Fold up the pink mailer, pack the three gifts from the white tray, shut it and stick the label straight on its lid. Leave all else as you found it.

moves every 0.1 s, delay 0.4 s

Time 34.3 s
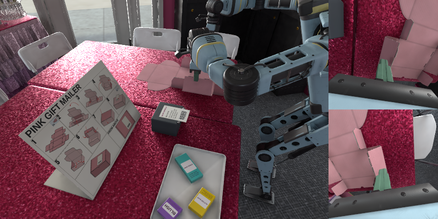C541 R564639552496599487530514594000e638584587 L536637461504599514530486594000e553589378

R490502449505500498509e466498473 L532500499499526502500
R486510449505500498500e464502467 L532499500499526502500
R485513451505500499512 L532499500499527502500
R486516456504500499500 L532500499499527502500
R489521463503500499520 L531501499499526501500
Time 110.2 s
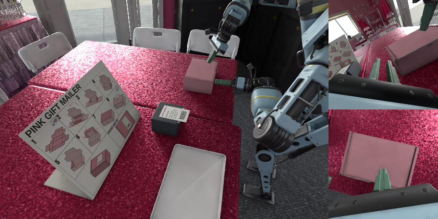C541 R557642511462593499474491596000e620571573 L556641461411507544536572560019e585626362

R493495511511482501500 L480503475481510516504
R494496512511483501500 L481505466483508513500
R494496511511483500500e500488499 L481506456487507510503
R493495510511483500500e499487497 L483508450489506508500
R493495510512483500500 L484509449490505508500
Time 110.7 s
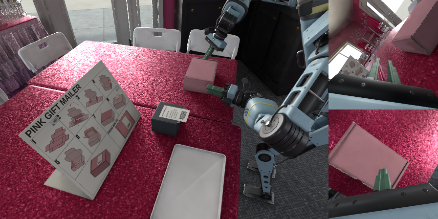C541 R554639516462592504447475581000e619565572 L546642451419500558519594527026e582608347

R493496511511482501500 L483507449492504506500
R494497511511482501500 L482505449495503504500
R494495511511483500500 L483501454
R494495510511484500500 L486500462499500501500
R496497506507490500500 L491500478
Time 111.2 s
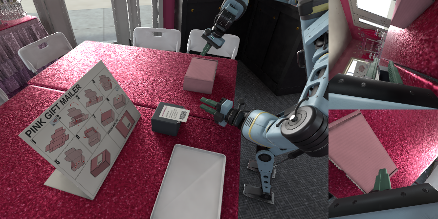C541 R550637523458590510424459550000e619560572 L536647424426500567502600502029e587591334

L497500492
hold
hold
R500500500 L485500505500500500493
L471500509500500500483
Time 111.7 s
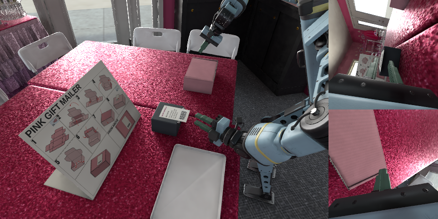C541 R547635527455588514415453525000e620557572 L530647408427500568500600500029e590584331

L471500509
L481500506
L491500503
hold
hold
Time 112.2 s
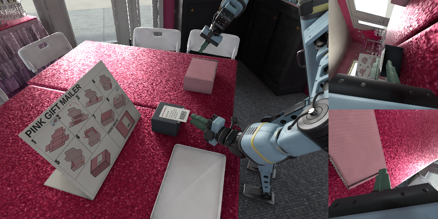C541 R547635527455588514416453526000e620557572 L522647411427500568500600500012e588587333

L501500500500500500488
hold
hold
L500501500
hold
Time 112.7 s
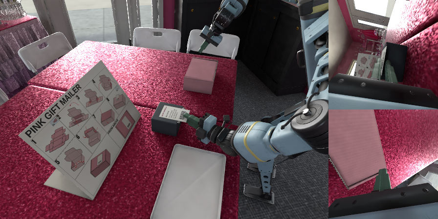C541 R547635527455588514416453526000e620557572 L519647412427500568500600500009e587587333

hold
L501499499
L503496499
L505491499
L508485499
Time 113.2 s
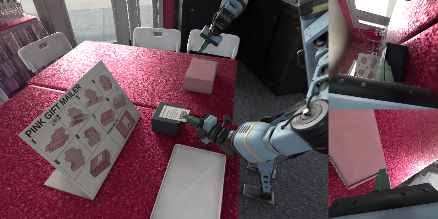C541 R547635527455588514416453526000e620557572 L519647412427499568500600501000e587588333

L510474506
L514468515500500500500
L519477530
L524491542
L526500548e487522512
